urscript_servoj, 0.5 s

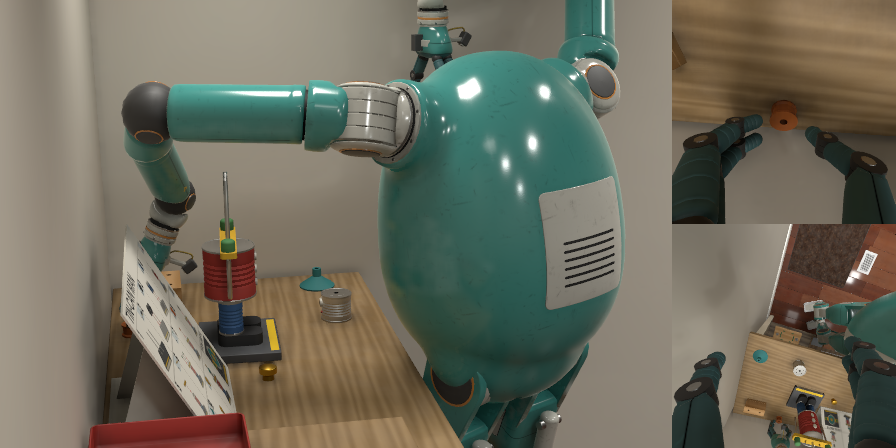R joints -25 145 58 118 -44 77 67, 308 -182 380, 0 -1 -100, -99 17 0, 126, tips 0 -75 146, 12 74 147, -12 74 147. L joints 84 69 -108 98 -115 60 -148, 474 414 43, 19 34 -92, -88 47 0, 47, tips 0 32 145, 12 -31 147, -12 -32 147. Torso joints 486. Base. Camera -1256 1324 745, 75 -60 -27, -63 -78 -2
servoj([-0.4397, 2.5267, 1.0204, 2.0511, -0.7762, 1.3508, 1.1683]) # right
rq_move(0) # right
set_thumb([0.000, -0.075, 0.146]) # right
set_index([0.012, 0.074, 0.147]) # right
set_middle([-0.012, 0.074, 0.147]) # right
servoj([1.4639, 1.2124, -1.8862, 1.7058, -2.0057, 1.0454, -2.5916]) # left
rq_move(161) # left
set_thumb([0.000, 0.032, 0.145]) # left
set_index([0.012, -0.031, 0.147]) # left
set_middle([-0.012, -0.032, 0.147]) # left
set_torso([0.486])
set_base([0.000, 0.000, 0.0000])

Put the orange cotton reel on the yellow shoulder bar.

servoj([-0.4398, 2.5282, 1.0208, 2.0496, -0.7758, 1.3508, 1.1681]) # right
servoj([1.4209, 1.1722, -1.8900, 1.6611, -2.0335, 1.0131, -2.5715]) # left
rq_move(230) # left
set_thumb([0.000, 0.021, 0.145]) # left
set_index([0.012, -0.022, 0.147]) # left
set_middle([-0.012, -0.021, 0.147]) # left
set_base([0.000, 0.000, 0.0001])
